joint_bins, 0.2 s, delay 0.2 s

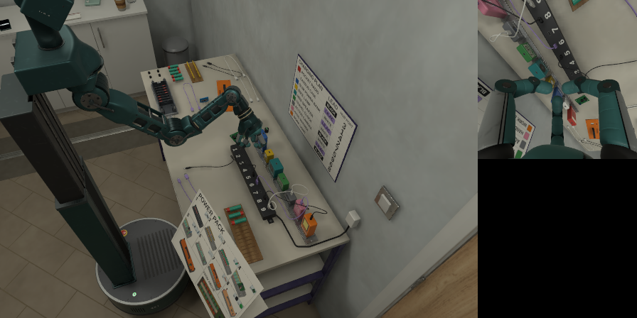R joints 4 36 90 -34 -93 -133, 603 -101 249, 13 -3 -99, -47 88 -9, 18, tips 0 -18 137, 15 9 137, -15 9 137. Torso joints 805. Base. Camera 204 -963 1298, 23 59 -77, 94 -35 1

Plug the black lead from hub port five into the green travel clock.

126 124 131 126 125 131 29 128 129 127 127 127 127 130 128 127 128 128 128 128
